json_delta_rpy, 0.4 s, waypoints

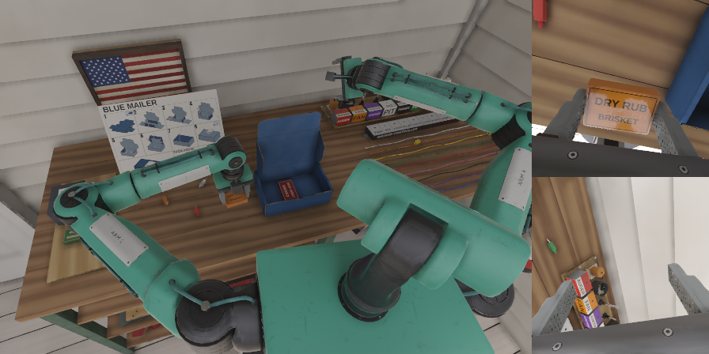R 751 -179 367, 83 9 -55, 55 9 83, 100. L 487 194 126, 1 0 -100, 24 -97 0, 69. Base. Camera -65 179 893, 63 -10 -77, -13 -99 2

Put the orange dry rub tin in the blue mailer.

{"right": {"position": {"x": 0.1, "y": -0.8, "z": -0.6}}, "left": {"position": {"x": 26.3, "y": -147.7, "z": -4.3}, "rotation": {"roll": -0.1, "pitch": 0.0, "yaw": -5.9}, "grip": 0.60}, "base": {"forward": 0.0, "left": 0.1, "turn_left": 0.0}}
